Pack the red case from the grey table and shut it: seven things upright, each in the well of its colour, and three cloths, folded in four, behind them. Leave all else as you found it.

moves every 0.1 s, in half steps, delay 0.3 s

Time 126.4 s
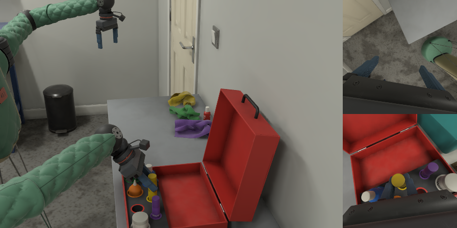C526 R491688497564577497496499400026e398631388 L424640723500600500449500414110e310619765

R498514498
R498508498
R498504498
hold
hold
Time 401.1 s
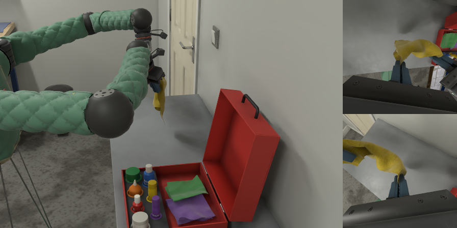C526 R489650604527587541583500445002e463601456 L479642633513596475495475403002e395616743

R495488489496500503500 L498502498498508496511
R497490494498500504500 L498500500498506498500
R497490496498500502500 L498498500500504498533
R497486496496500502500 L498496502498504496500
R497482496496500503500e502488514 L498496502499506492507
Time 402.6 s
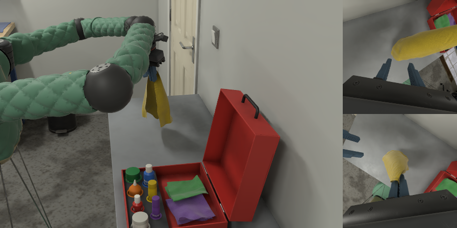C526 R485637599514597521582500443002e462587462 L479649640530588463448483417045e380626752

R493478495491500507500 L499512508494526479500e471518511
R492480497491502505500 L500512502492526481500
R492482497493502505500 L498514496488526482500
R492482497493500505500 L497516492484526486500
R495482495494500503500 L497514488481528490500
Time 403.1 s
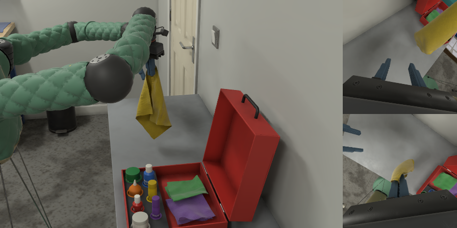C526 R484631599509599513582500443002e462583466 L479653645538580453427495432049e369631756

R492484497494500503500 L498514484481528490500
R492484497496500503500 L496516481481528490500
R492484497495500505500 L496516481479528489500
R492484497495500505500 L496514483479528489500
R492484497494500503500 L496514485481528492500
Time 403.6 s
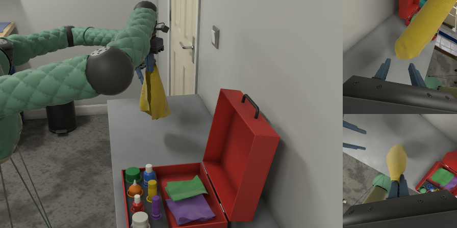C526 R482627598505600506582500442002e462580470 L479658643533567434412497453049e363638758

R492486497496500503500 L494512485485524492500
R492488497496500503500 L496508487487520492500e517528490
R494490497e502496516 L495506489491514495500e515522492
R496492498 L497502494494508497500
hold
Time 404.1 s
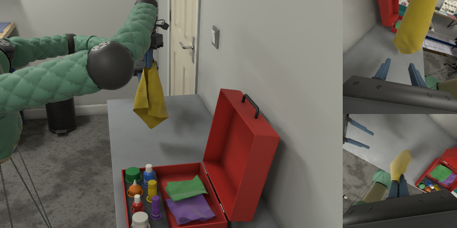C526 R481624598501600501582500442002e462578472 L479662639520552417403498476049e364648756

hold
hold
hold
hold
hold
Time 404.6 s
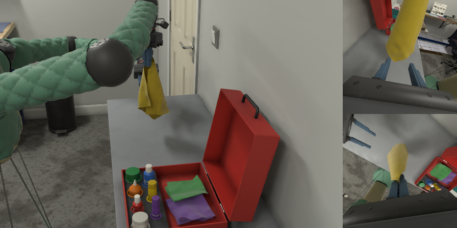C526 R480623598500600500582500442002e462576473 L478664638515547413401500483049e365650755

L498496498
hold
hold
hold
hold
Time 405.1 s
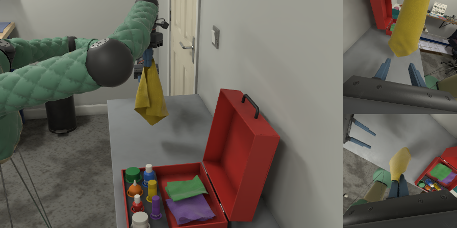C526 R480623598500600500582500442002e462576473 L478664638515547413401500483049e365650755

hold
hold
hold
hold
hold
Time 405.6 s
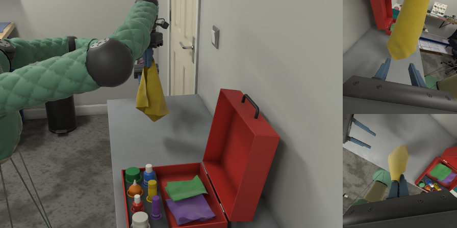C526 R480623598500600500582500442002e462576473 L478664638515547413402500483049e365650755

hold
hold
hold
hold
hold
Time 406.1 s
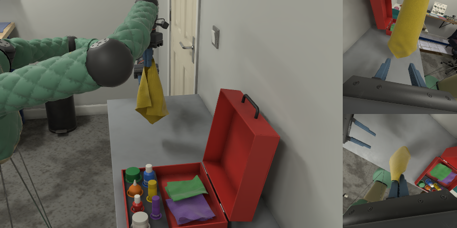C526 R480623598500600500582500442002e462576473 L478664638515547413402500483049e365650755

hold
hold
hold
hold
hold
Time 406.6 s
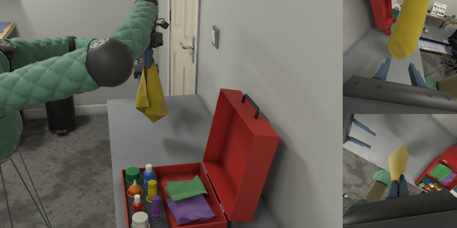C526 R480623598500600500582500442002e462576473 L478664638515547413402500483049e365650755

hold
hold
hold
hold
hold
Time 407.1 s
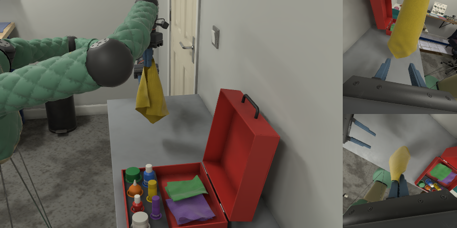C526 R480623598500600500582500442002e462576473 L478664638515547413402500483049e365650755

hold
hold
hold
hold
hold
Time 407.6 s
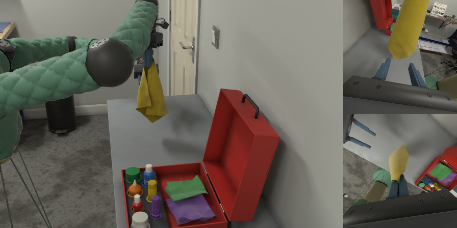C526 R480623598500600500582500442002e462576473 L478664638515547413402500483049e365650755

hold
hold
hold
hold
hold
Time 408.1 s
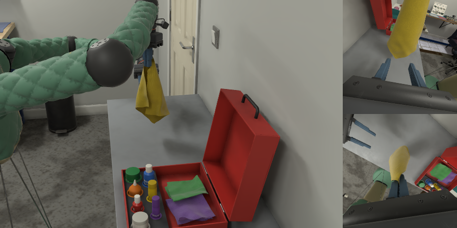C526 R480623598500600500582500442002e462576473 L478664638515547413402500483049e365650755

hold
hold
hold
hold
hold
hold
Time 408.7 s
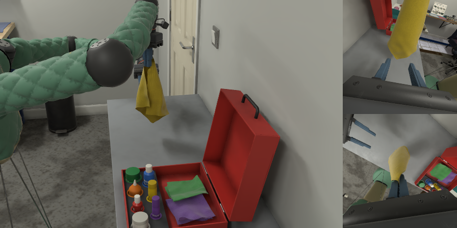C526 R480623598500600500582500442002e462576473 L478664638515547413402500483049e365650755

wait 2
R498496498500504500500
R498496498500506500500 L497496496500498500500
R500498500500512500500 L497496494500492500500
R502498502500518500500 L497494494500488500500
R504496502500524500500 L497494492502486500500
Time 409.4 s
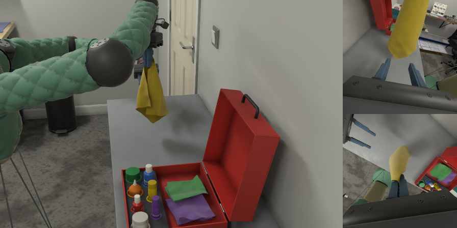C526 R480623598500600500581500441002e462576473 L478664638515547413402500483049e365650755

R504496502500528500500 L495494489502484500500
R504498502500532500500 L493494489500480500500
R506498503500536500500 L493492491500478500497
R506496503500536498500e500492516 L495492489500478500500
R507496505500538498500 L495492487502478500500
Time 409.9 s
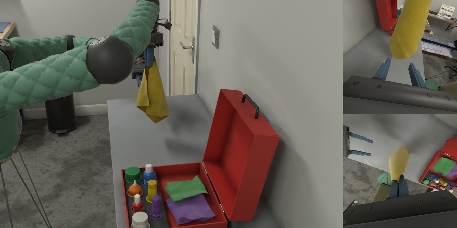C526 R482623599500600500570500428002e462575475 L478663637524548415404500473049e362648756

R507496505502536500500 L493492489502478500500
R505498505502536500500 L493492491502478500500
R506498503500536500500e502492518 L493494489500478500500e500482502
R505498505500538500500 L493494489500478500500
R505496505500538500500 L493494489502478500500
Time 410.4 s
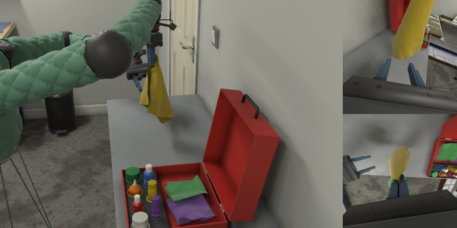C526 R484623601500600500542500409002e461572476 L477662635540548422411500454046e358644758

R506496503500536500500 L493494489502478500497
R508496503500536498500 L495494489502478500500
R507498505500536498500e502490520 L495492489502478500500
R505498505500536500500e502490520 L495492489500478500500
R503496506500536500500 L497494490500480498500
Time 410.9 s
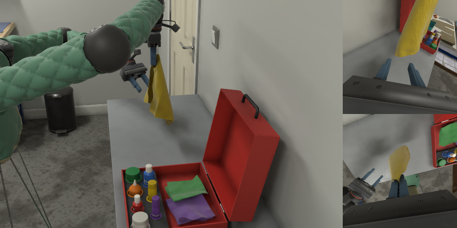C526 R486623603500600500510500401002e460569479 L475661633555549432422500437045e357640759

R505498507500538500500 L497496490502480498500
R505496507500538500500 L499494490502478498500
R505496505502536500500 L497494488500478498497
R505496505502536498500e500492520 L499494488500480496500
R505498507500536498500 L499492488500480496500
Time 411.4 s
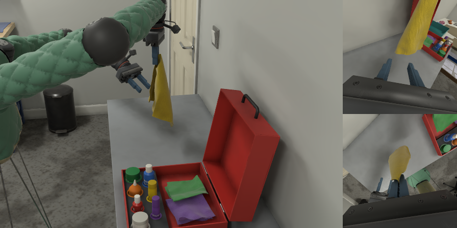C526 R488623605500600500476500403002e459565482 L475660631567549445436501423043e359642758

R505496509500536500500 L499494490500480496496
R505496509500536500500 L501494490502480496500
R507498507500538500500 L503494488503480494500
R505498507500538500500e501492526 L503494488501480494500
R505498507500538500500 L501496488501480494500
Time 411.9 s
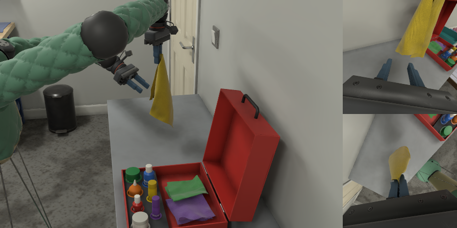C526 R490623607500600500446500416002e458562485 L475660628578547458452503412040e365647756

R505496509500536498500 L499494488502480496500
R505496509500536498500 L501494488502480496497e543516477
R505496507500536500500 L503494490501480494500
R505496507502536500500 L501494488501480494500
R505498509502536500500 L499494488502480496500
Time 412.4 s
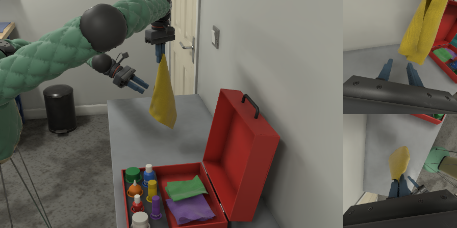C526 R492623610500600500421500439002e457558488 L476659626586544474468506405039e374654751

R505496509500536500500e501492528 L501494488502480496500
R505496509500536500500e498492530 L501494490503482494500
R503496506500532500500e501496526 L499494492501484494500
R501498504500526498500 L499494492500486496500
R502496502500520498500 L499494492500488498497
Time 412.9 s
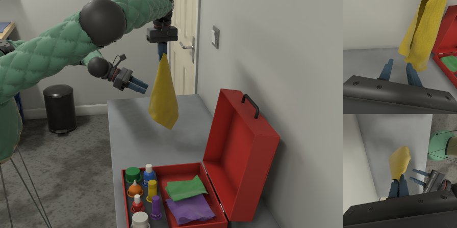C526 R494623613500600500405500468002e456555492 L477658624591541491486508401036e385658744

R502498500500514500500 L499496494502492498497
R500498500500510500500 L499498496502494498500
hold
L499498496500500500500
hold
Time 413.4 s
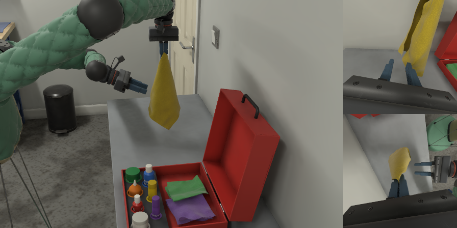C526 R495623615500600500401500490002e454552495 L477657622593538502498509400033e392662739

L498496498
hold
hold
hold
hold
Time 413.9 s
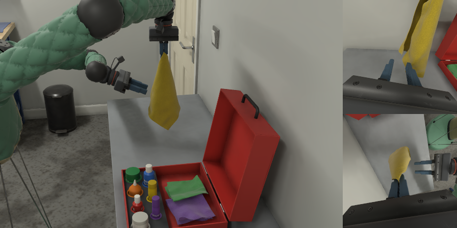C526 R495623615500600500400500492002e454552495 L478657622593537503499509400033e393662738

hold
hold
hold
L504500497
L513502495
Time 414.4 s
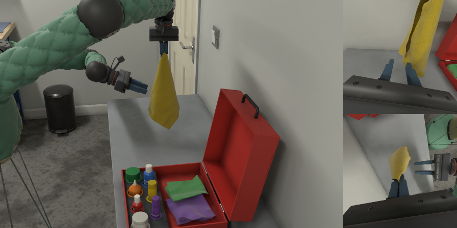C526 R495623615500600500400500492002e454552495 L478657622593537503499509400033e393662738

L525506495
L533508496
L537510496e509504491
L533508496e509502493
L531508496e509504493
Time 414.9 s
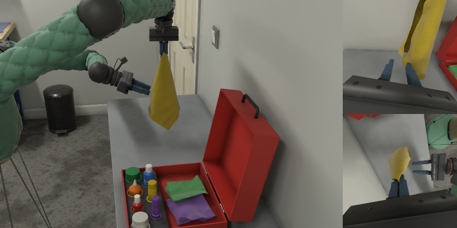C526 R495623615500600500400500492002e454552495 L482659622593537503499509400033e393663737

L529510497
L529508497
L526508499
L522506499
L514504498
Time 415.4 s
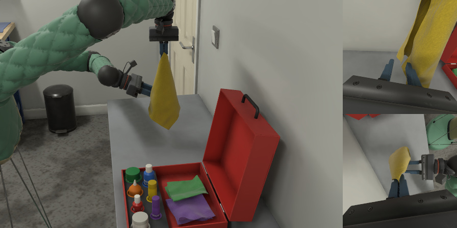C526 R495623615500600500400500492002e454552495 L490662622593538503499509400033e396664735

L508500497
hold
hold
hold
hold
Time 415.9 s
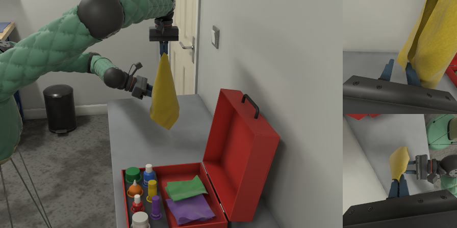C526 R495623615500600500400500492002e454552495 L495664622593538503499509400033e397665734

hold
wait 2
L500496498500500500485
L502494498500500500467
L504494497
L504496497
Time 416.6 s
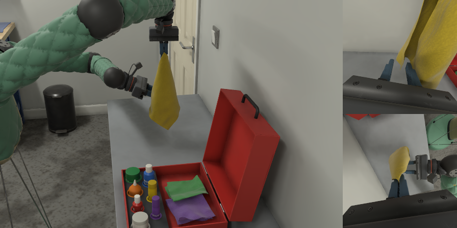C526 R495623615500600500400500492002e454552495 L495664622593537503499509400033e397665734

hold
L498496498
hold
hold
hold
